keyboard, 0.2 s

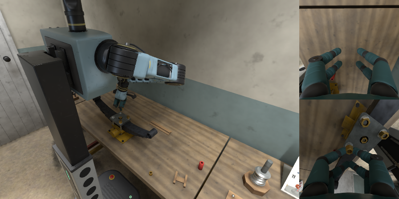R -185 558 809, -24 97 5, -21 0 -98, 10, tips 19 -12 130, 19 14 131, -19 5 127, -19 -5 127. L -385 582 1158, 1 100 0, 67 0 74, 36, tips 19 26 131, 19 -26 131, -19 -26 131, -19 25 131. Base. Camera 740, 1 52 85, 100 -2 0

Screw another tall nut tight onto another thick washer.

R> a6 f1 w2 x10
